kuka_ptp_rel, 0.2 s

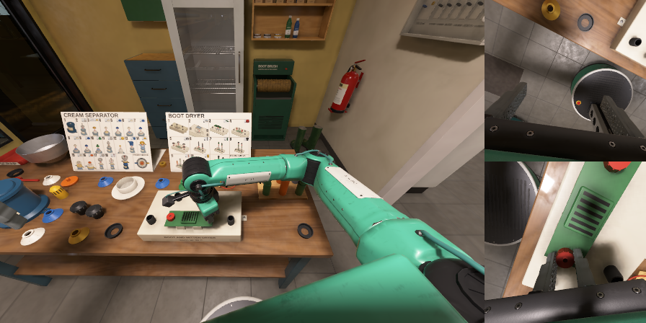R joints 70 17 -80 113 -107 101 163, 443 18 104, 0 0 -100, 94 33 0, 25. L joints 150 83 -128 124 108 -104 41, 400 427 316, 0 0 -100, 0 -100 0, 110. Torso joints 550. Base. Head -15 42. Camera 135 -20 618, 72 -19 -67, -26 -97 0

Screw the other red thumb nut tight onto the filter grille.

R: PTP_REL {A1 1.54, A2 0.36, A3 -1.51, A4 0.13, A5 1.05, A6 -1.46, A7 -17.65}
R: GRIP(36.0)
